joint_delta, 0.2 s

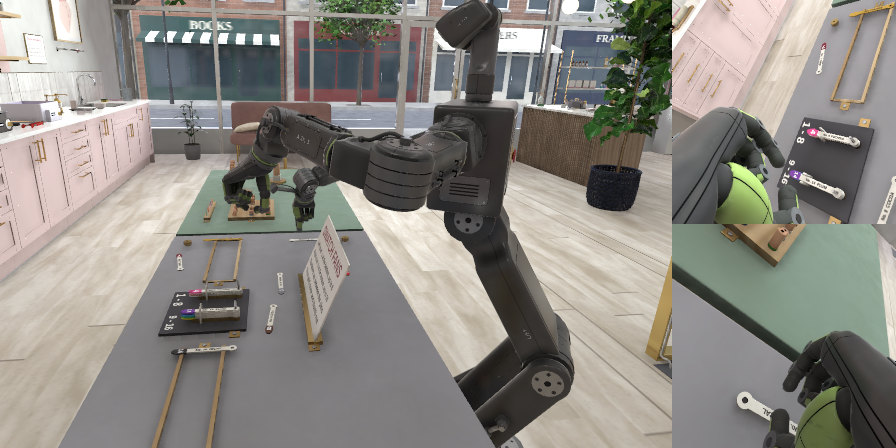R joints 67 17 -87 69 37 -94 116, 581 -152 41, 1 0 -100, 50 -86 0, 8, tips 18 30 107, 18 63 108, 6 43 74, -10 41 66, -21 39 60. L joints 78 89 -69 120 81 -63 22, 429 371 266, 1 0 -100, -98 19 -1, 8, tips 17 -30 107, 18 -64 108, 7 -43 74, -10 -40 66, -22 -39 60. Torso joints 461. Base. Camera -92 1165 561, 36 -88 -32, -92 -38 2

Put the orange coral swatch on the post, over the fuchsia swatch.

R488492496478491520496499t500499500i500500500m500500500r500500500l501500499 L500500500500500500500499t500500500i500500500m500500500r500500500l501500500 B500500500
